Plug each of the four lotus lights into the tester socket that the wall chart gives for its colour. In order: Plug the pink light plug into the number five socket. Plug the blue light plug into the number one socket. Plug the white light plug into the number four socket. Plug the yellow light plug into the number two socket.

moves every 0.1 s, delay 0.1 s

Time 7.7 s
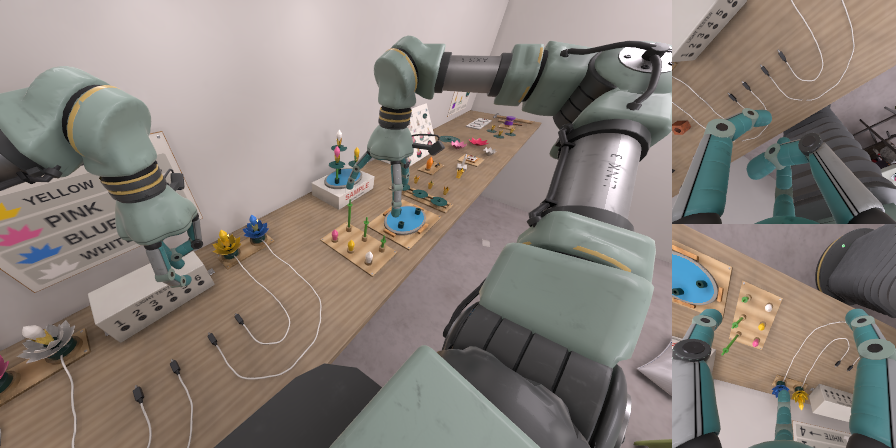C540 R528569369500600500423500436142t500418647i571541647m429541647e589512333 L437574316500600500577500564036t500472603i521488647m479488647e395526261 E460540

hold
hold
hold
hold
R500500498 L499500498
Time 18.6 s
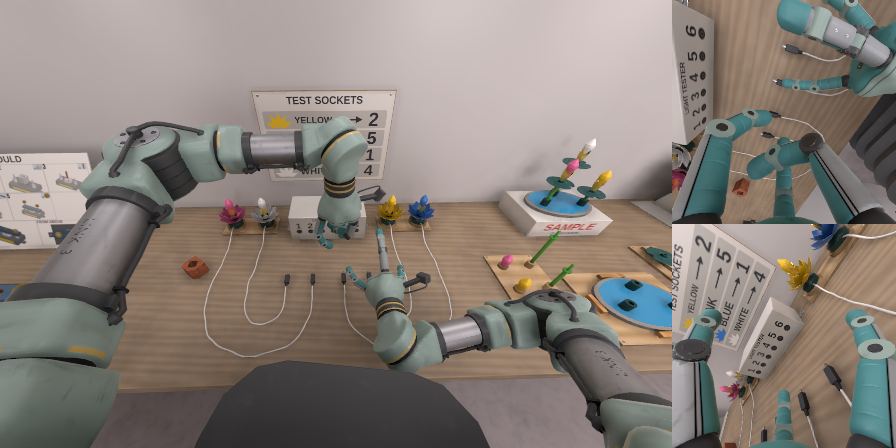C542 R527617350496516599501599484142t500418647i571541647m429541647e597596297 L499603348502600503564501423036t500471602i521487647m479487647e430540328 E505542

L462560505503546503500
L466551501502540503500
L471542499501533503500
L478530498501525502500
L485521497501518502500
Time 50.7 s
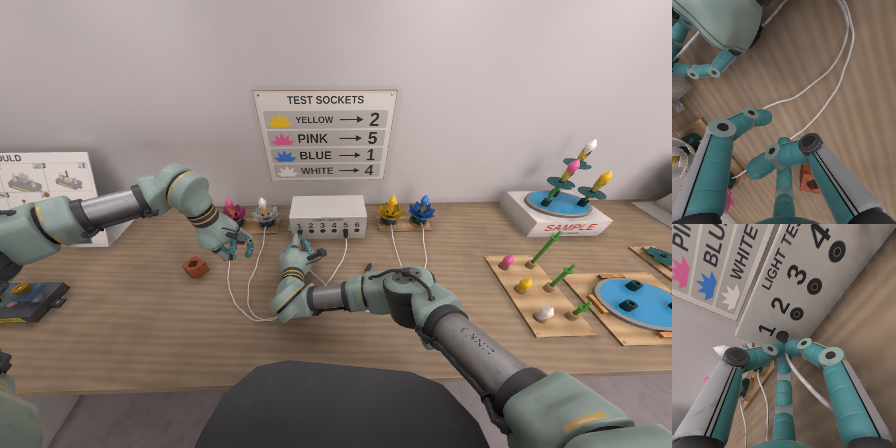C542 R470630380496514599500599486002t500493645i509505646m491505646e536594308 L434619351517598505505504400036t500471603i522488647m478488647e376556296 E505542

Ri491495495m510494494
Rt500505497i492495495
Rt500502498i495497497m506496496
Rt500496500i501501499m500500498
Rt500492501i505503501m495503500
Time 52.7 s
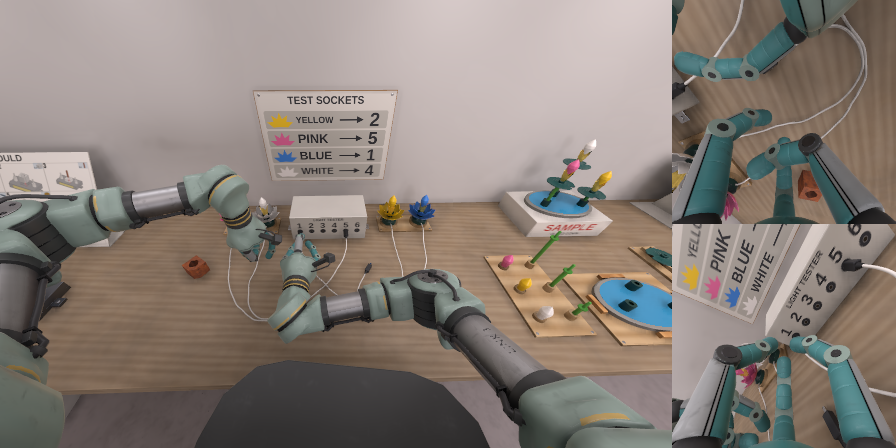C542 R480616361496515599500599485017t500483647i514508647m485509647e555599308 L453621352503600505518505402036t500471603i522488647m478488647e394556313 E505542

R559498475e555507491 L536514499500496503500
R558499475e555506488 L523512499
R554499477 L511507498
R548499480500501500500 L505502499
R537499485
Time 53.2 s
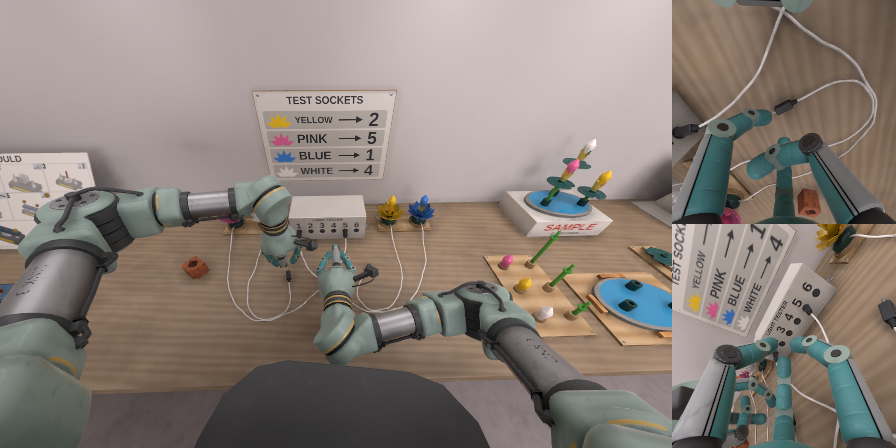C542 R504616352496515599500599485017t500483647i514508647m485509647e577601303 L465627352499600505522505403036t500471603i522488647m478488647e403559319 E505542

R525499490
R513499494 L501499499
R505499497500500500500
hold
hold
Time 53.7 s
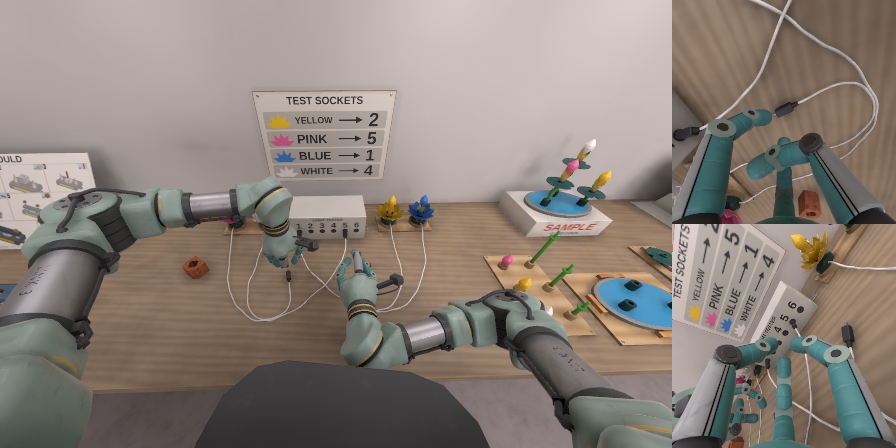C542 R512616348497515599500599485017t500483647i514508647m485509647e583602301 L465627352499600505522505403036t500471603i522488647m478488647e403559319 E505542

hold
L500505499
L500512499500500501500
R501499499 L500520499
L501523499
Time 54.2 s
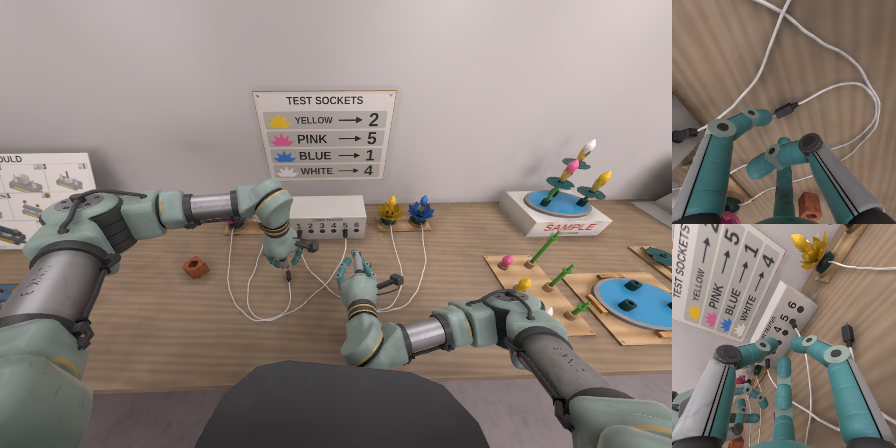C542 R512616348497515599500599485017t500483647i514508647m485509647e583602301 L465630352498600505522505403036t500471603i522488647m478488647e403561319 E505542

L501521499
L501515499
L500508499
L500503499
L500500499
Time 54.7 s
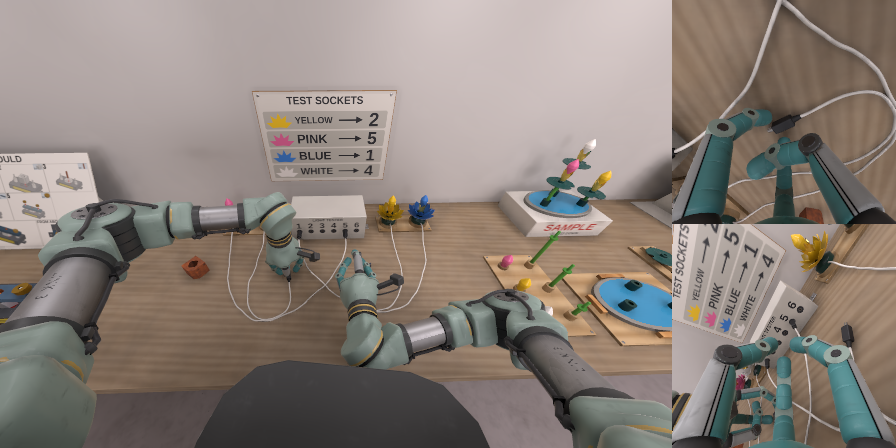C542 R512616348497515599500599485017t500483647i514508647m485509647e583602301 L465637352498600505522505403036t500471603i522488647m478488647e404565319 E505542

hold
hold
Li492504500m508504500
Li489506500m510505500
Li489506499m511506499
Li487507497m512507497
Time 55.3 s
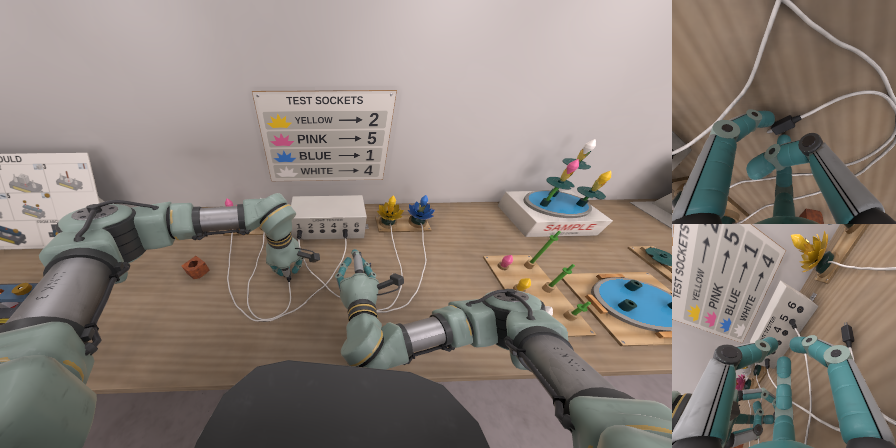C542 R512616348497515599500599485017t500483647i514508647m485509647e583602301 L465637352498600505522505403023t500471603i513493647m486492647e404565318 E505542

Li487507495m513507496
Li486507494m514506495
Li486505494m515504494
Li486502494
hold
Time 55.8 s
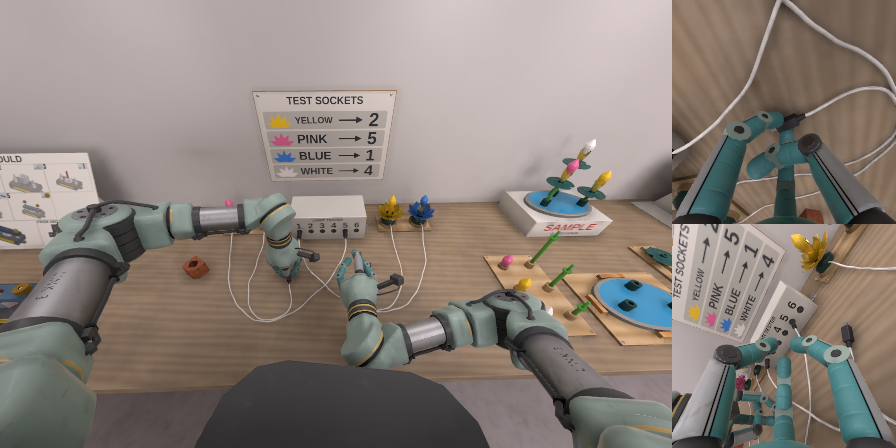C542 R512616348497515599500599485017t500483647i514508647m485509647e583602301 L465637352498600505522505403019t500471603i512498648m488497648e404565319 E505542

hold
Rt500492500i507504500m494504500 L501493499501500498500
Rt500488500i510506500m490506500 L502487500501500494500
Rm491505500 L504478503501502489500
R499498498 L507474505501503484500
R495498499 L509476507502504480500
R488497499 L511482508502504478500
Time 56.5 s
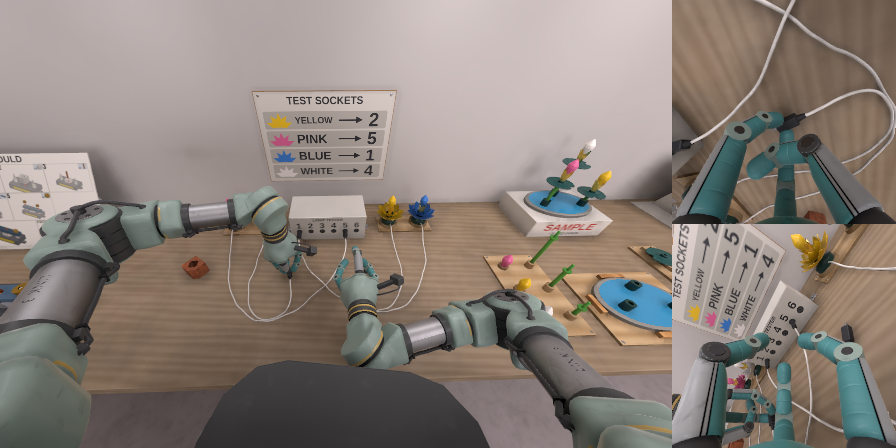C542 R512616348497515599500599485040t500472647i524514647m476514647e583602301 L467630353512599506521504402019t500471603i512498648m488497648e398564315 E505542

R476495501 L512488510502504478500
R464495502e463504509 L512492511502504478500
R454497504e453504510 L513494511502504478500
R449502505e449503509 L512495511502504478500
R451507506e451502506 L513495511502504478500
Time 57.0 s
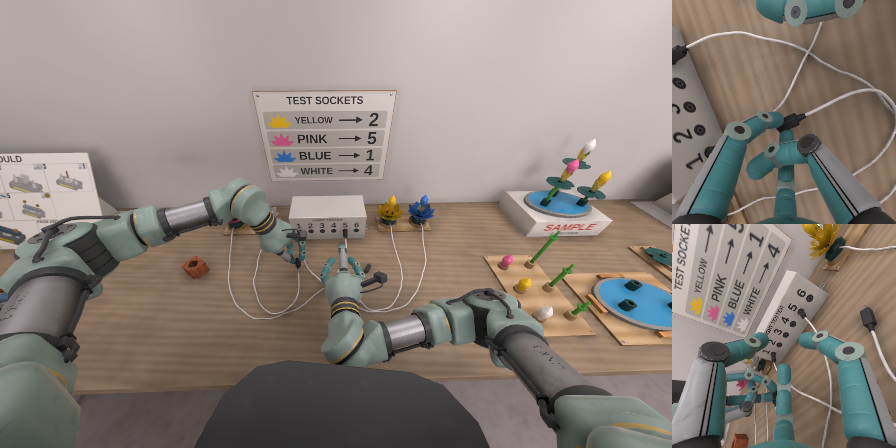C542 R497615350497515599500599485040t500472647i524514647m475514647e568604304 L473626359546589507515500401019t500471602i512498648m488497648e392571309 E505542

R457512506 L513495511503504479500
R468512505 L513495510503504479500
R479510504 L513495510503504479500
R490505502 L512495509502504481500
L510496507501503485500
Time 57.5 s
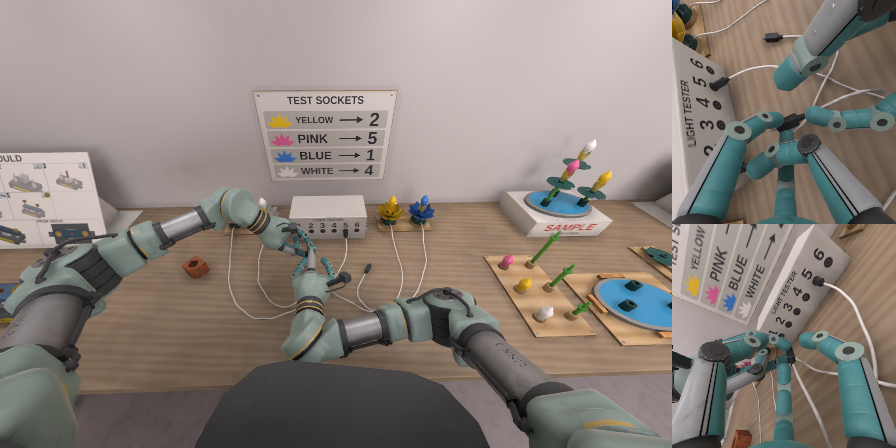C542 R484620352497515599500599485040t500472647i524514647m475514647e555605304 L479624364571571506509500400019t500471603i512498648m488497648e392580306 E505542

L507497504501502491500
hold
hold
hold
R501501501t500506499i495497499m504498500
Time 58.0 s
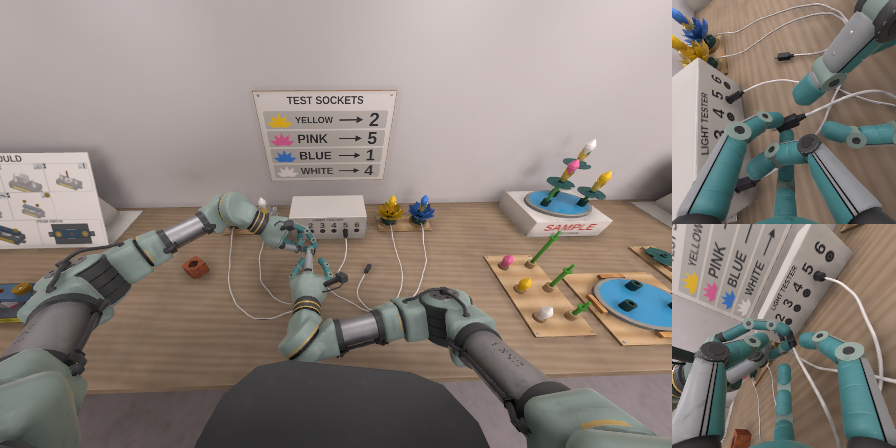C542 R483620353497515599500599485040t500472647i524514647m475514647e554605304 L481623365576565505507500400019t500471603i512498648m488497648e393583306 E505542

R501504504
R501508508t500506500i495497500m504497500
R501510510501501500500t500505500i496498500m504497500
R501509510t500504500i496498500m504497500
R500506508t500505500i495497500m505498500
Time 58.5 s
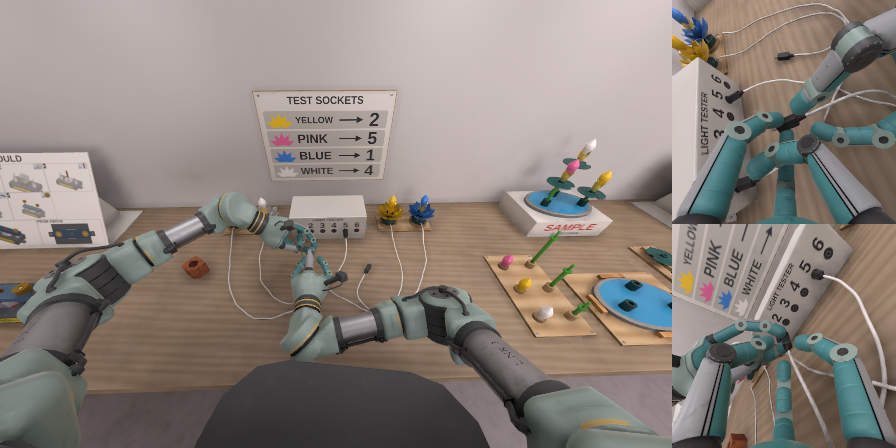C542 R483624356498515599500599485025t500480647i518510647m481511647e554604305 L481623365576565505507500400019t500471603i512498648m488497648e393583305 E505542

R500502505t500505500m505498500
Rt500505500i496497500m505498500
Rt500505500i495497500m505497500
Rt500505500i495497500m505497500
Rt500500499i495498500m505497500
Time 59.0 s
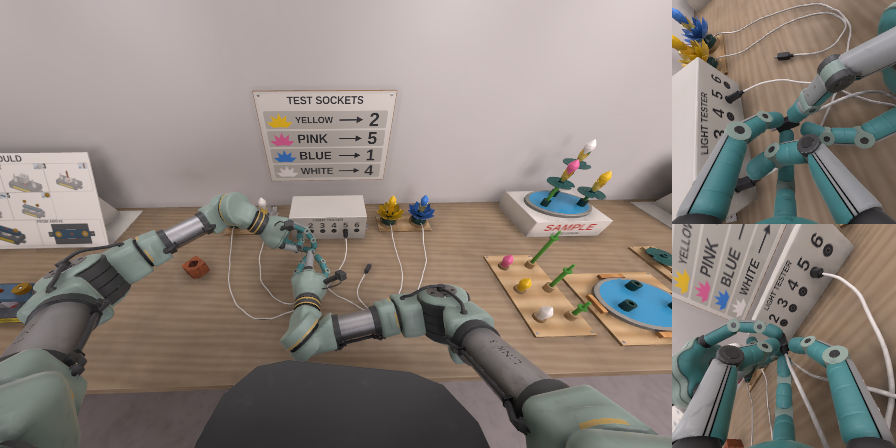C542 R483625358498515599500599485011t500487647i511506647m488507647e553603305 L481623365576565505507500400019t500471602i512498648m488497648e393583305 E505542

Rt500503499i496498498m504498498
Rt500505497i494497496m505496496
Rt500507498i493496496m506496496
Ri494497497
Rt500505498i494497497m506497497
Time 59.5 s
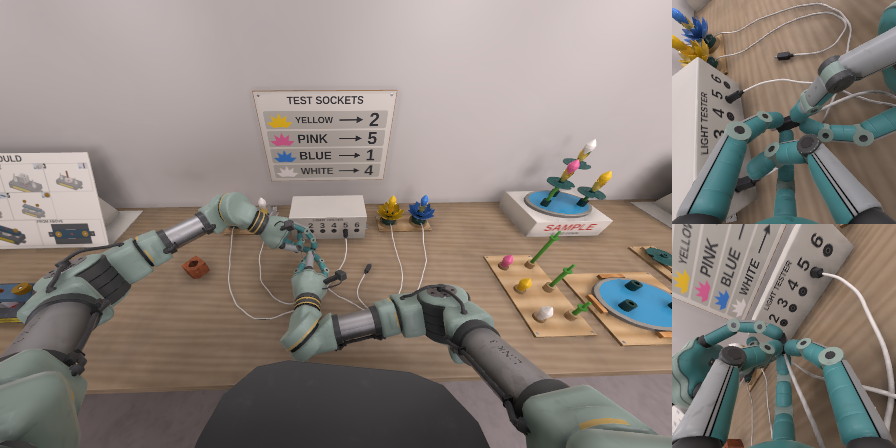C542 R483624357498514599500599486003t500492645i508504646m490505646e553603305 L481623365576565505507500400019t500471603i512497648m488497648e393583305 E505542

Rt500504498i493497496m508496496
Ri492496495m509496495 Lt500501498i499499498m502499498
Rt500505498i491495495m510495495 Lt500501499i509495499m491495499
Rt500506497i490495494m511494494
Rt500507496i489495493m512494493 Lt500500501i509495499m491495499
Rt500508496i488494493m513493492 Li507495500m493495500
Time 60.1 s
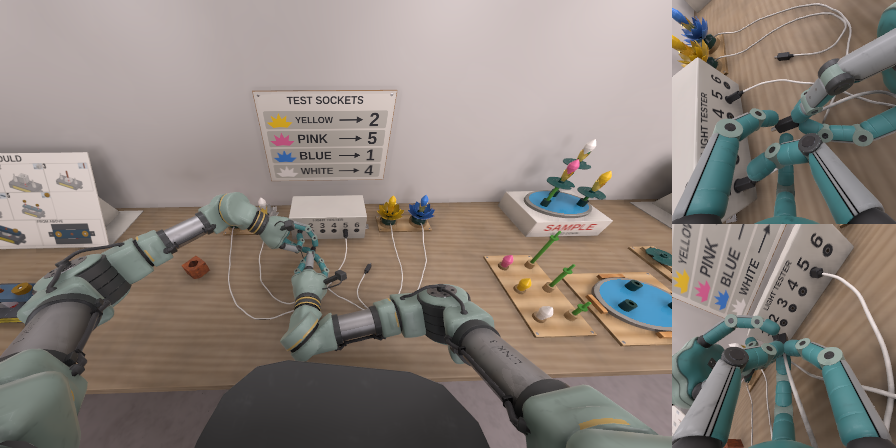C542 R483625358498515599500599485002t500492645i508504645m490505646e553603305 L481623365576565505507500400030t500472602i520493646m480492647e393583305 E505542

Rt500509495i487493492m514492491 Li503496501m497496501
Rt500510495i486493491m515492490 Li500497501m500497501
Rt500509495m515492491 Li499498500m501498500
hold
Ri487493492m514492491 Lm501500499
hold
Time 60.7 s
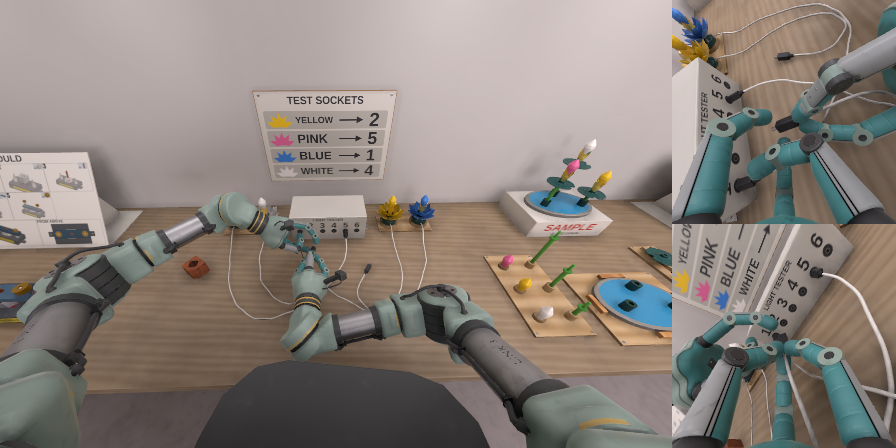C542 R483625358498515599500599485002t500492645i508504645m491505646e553603305 L481623365576565505507500400035t500472602i522488647m478488647e393583305 E505542

Rt500508496m514493492
Ri488494493m513493492
hold
hold
Rt500507496i489494493 L497495498
Rm512493493 L491490498
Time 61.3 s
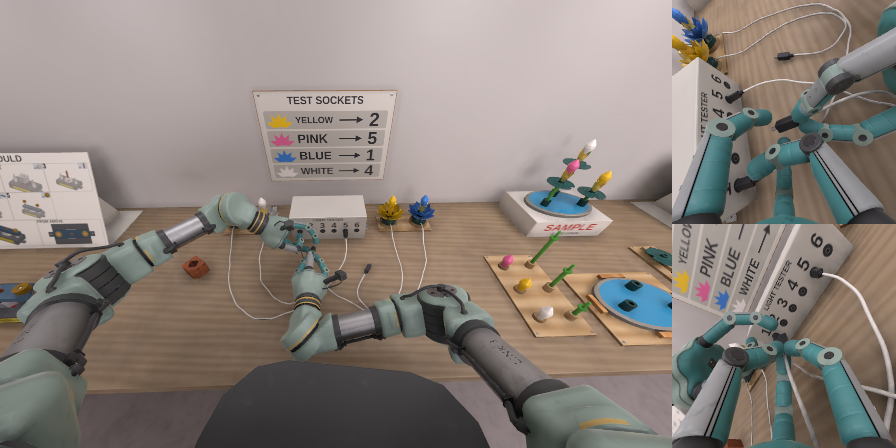C542 R483625358498515599500599485002t500492645i508504645m491505646e553603305 L481623365576565505507500400035t500472602i522488647m479488646e393583305 E505542

Rm512494493 L480482496500500503500
L471476494500500507500
R504499501 L468478491500500513500
R508500505500499500500 L472484489500500518500
R515502512 L479493487500500522500
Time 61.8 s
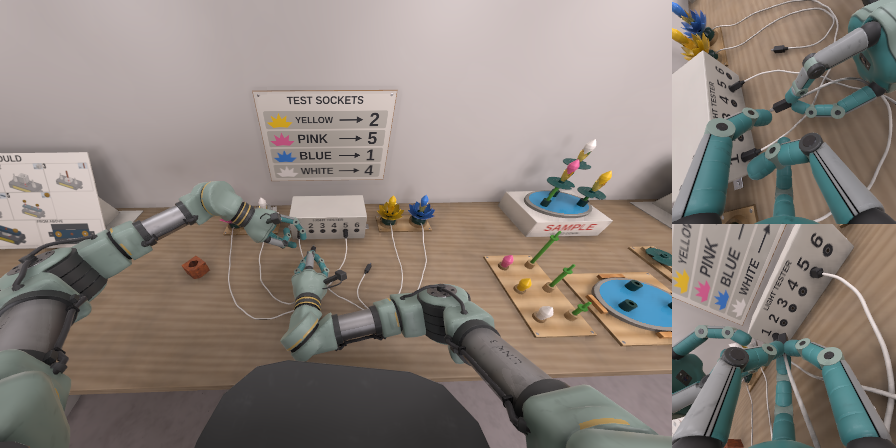C542 R484625358498515599500599485002t500492645i508504645m491505646e554603305 L470616362568573505507501400035t500472602i522488647m479488646e387574303 E505542

R520503518501498500500 L485498488500500523500
R525504522501498500500e520480512 L488501488500501524500
R526504523501497500500 L489502488500501524500
R526504523 L489502488500501524500
R525504522500498500500 L489503488500500524500
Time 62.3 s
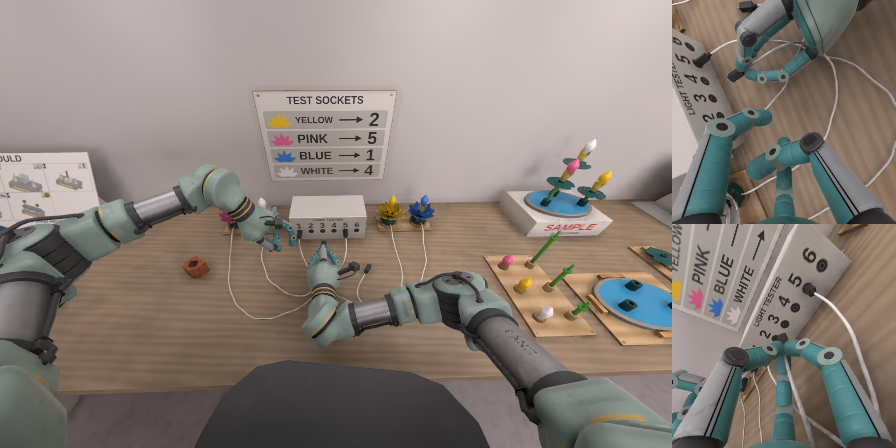C542 R494627368494513599501599487002t500492645i508504645m491505646e563596309 L462617357536593505505503400035t500472602i522488647m479488646e387564307 E505542

R521504518500498500500 L490502489500500521500
R517502514 L492502491500500518500
R510501508 L496500493500500511500
L498500496500500506500
R502499500
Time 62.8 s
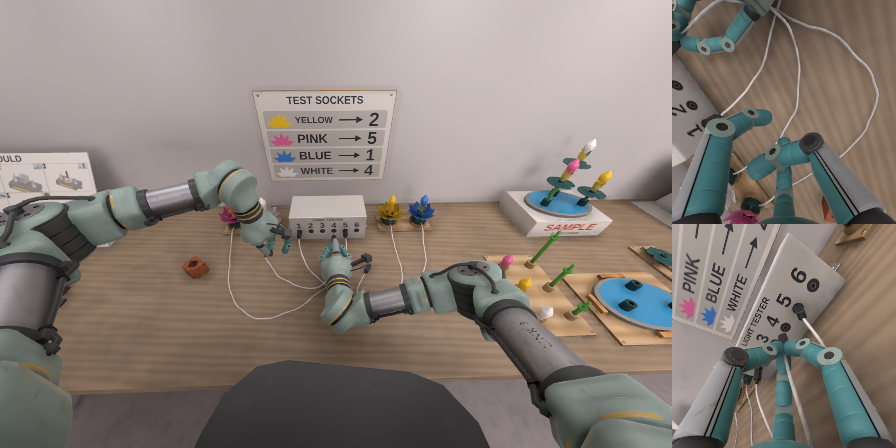C542 R499628373493513599501599487002t500492645i508504645m491505646e567592311 L458619355517598505505504400035t500472602i522488647m479488646e391558311 E505542

hold
L501498499
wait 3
L502498499
hold
hold
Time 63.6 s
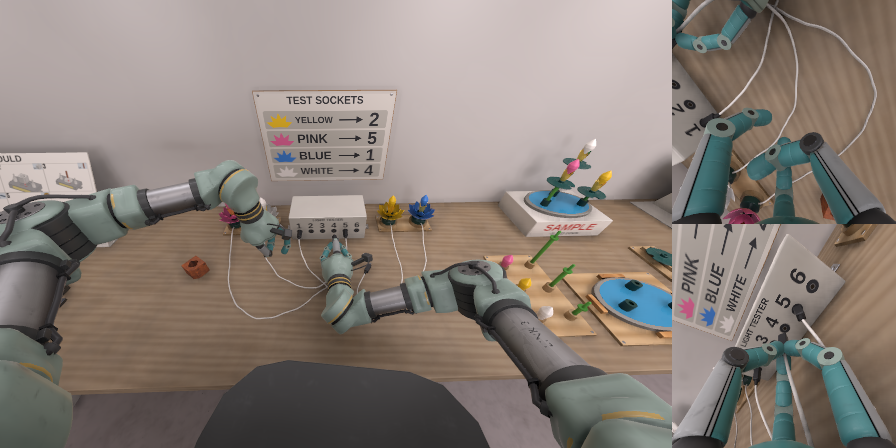C542 R499628373493514599501599487002t500492645i508504645m491505646e568592311 L458619355517598505505504400035t500472602i522488647m479488646e391558311 E505542

hold
hold
R500500503
R500502508
R500503513500501500500
R500503514
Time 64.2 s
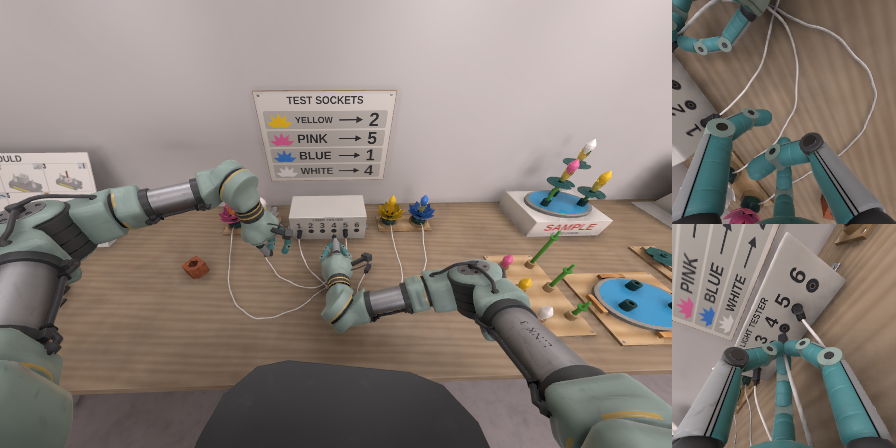C542 R499629375493514599501599487002t500492645i508504645m491505646e567592311 L459618355517598505505504400035t500472602i522488647m479488646e391558311 E505542

R500501513
R500500511
R502499509 L501499498
R502500509
R503500511
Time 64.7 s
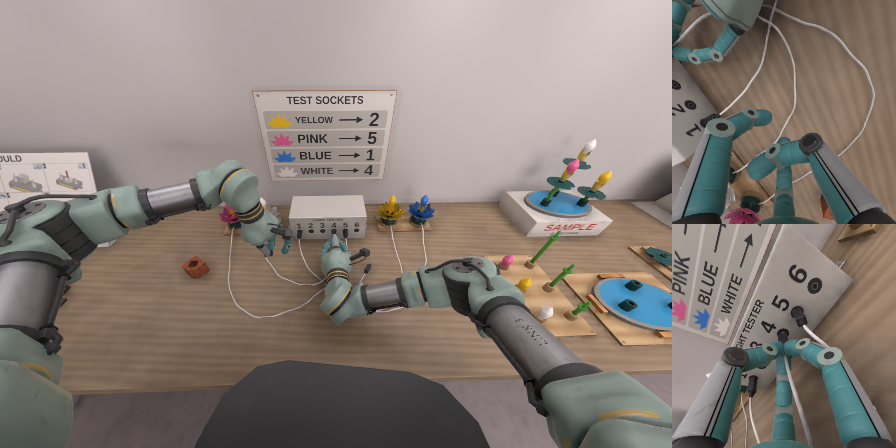C542 R499630380493514599501599487002t500492645i508504645m491505646e565591312 L459618355517598505505504400035t500472602i522488647m479488646e391558311 E505542

R503500513t500508496i488494493m513493492
R504500512
Rt500509496i486493492m515492491
Ri486492491
Rt500509495
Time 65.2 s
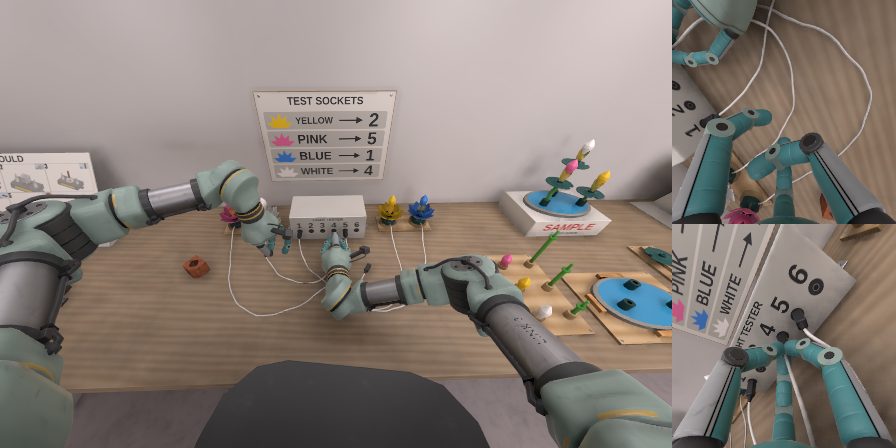C542 R499631382493513599501599487002t500493645i508504645m491506646e564590313 L458619355517598505505504400035t500472602i522488647m479488646e391558312 E505542

hold
R503499507t500508496i487493492m514492491
R503499505e497495503
R502499502
R501499499
R501498497
L501498499
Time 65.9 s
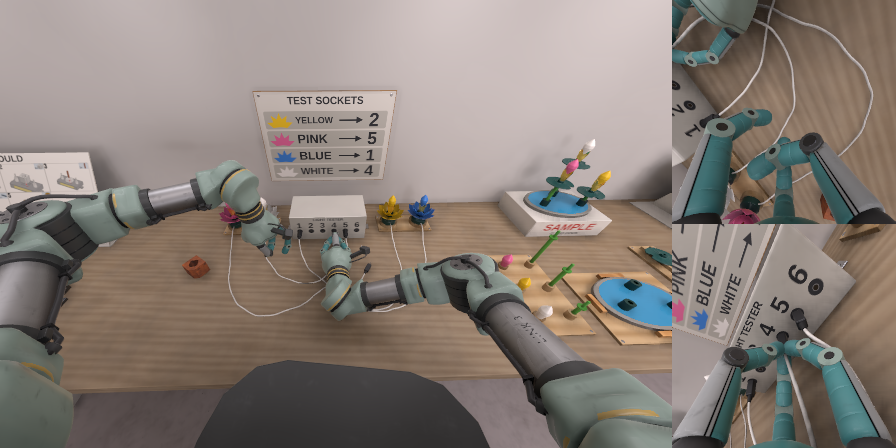C542 R499630381493513599501599487002t500493645i508504645m491506646e564590313 L459619355517598505505504400035t500472602i522488647m479488646e391558311 E505542

R501498497
hold
hold
Rt500507496i488494493m513492492
Rm512493492
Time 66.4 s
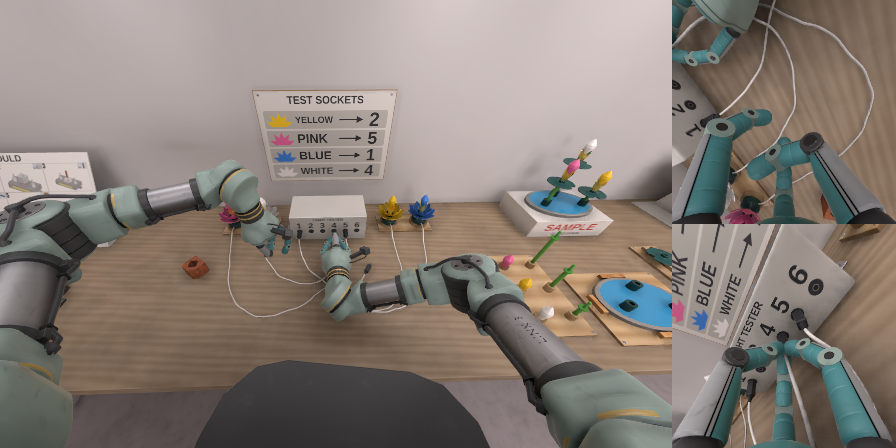C542 R499630381493514599501599486002t500493645i508504646m491505646e564590312 L459619354517598505505504400035t500472602i522488647m479488646e391558311 E505542

Rt500503498i493496496m508495495
Rt500496500i500501499m501499498
Rt500492502i506504501m496502501
Rt500491502i507505501m495503501
Ri506505501m495503501
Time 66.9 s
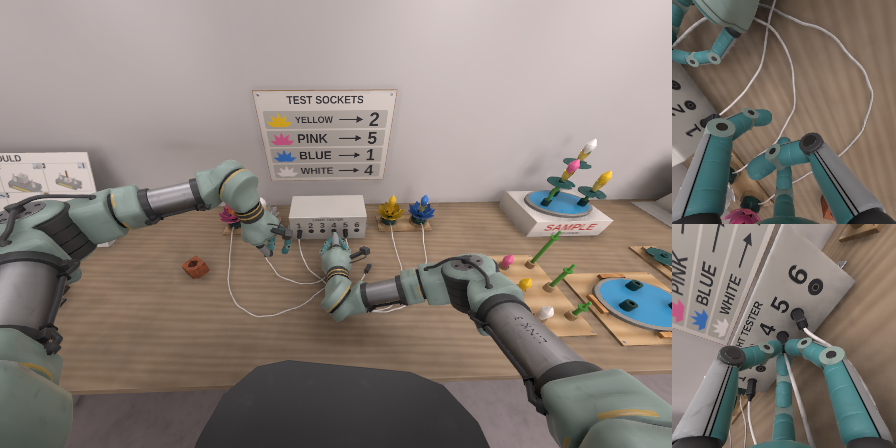C542 R499630381493514599501599486011t500486646i512506646m488507646e564590312 L459618354517598505505504400035t500472602i522488647m479488646e391558311 E505542

Rt500498500i505504501m498502500
hold
R501499499
hold
R501498498
R501494495
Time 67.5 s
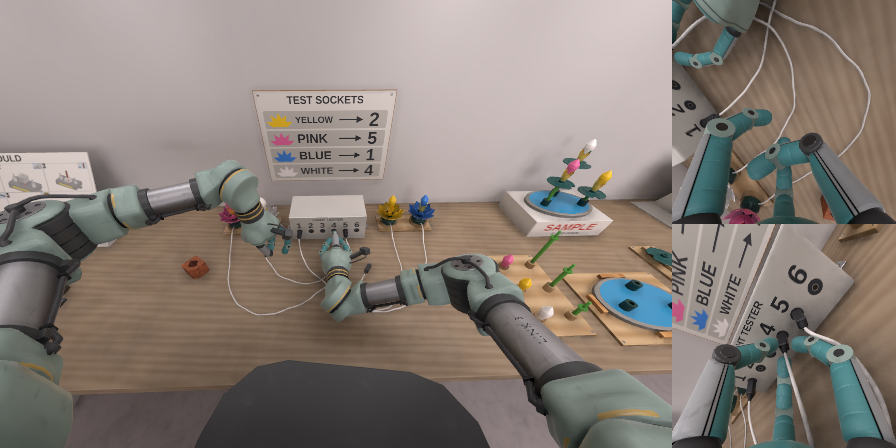C542 R499630381493514599501599486018t500484646i516510647m486508646e564590312 L459619355517598505505504400035t500472602i522488647m479488646e391558311 E505542

R501489490i500500501 L502498499
R502480481i499500500 L507499499500502501500
R503472473i499499500 L515499499501505502500
R509466464 L529499500501510503500
R518466461i499499499e528499495 L542499501502514504500
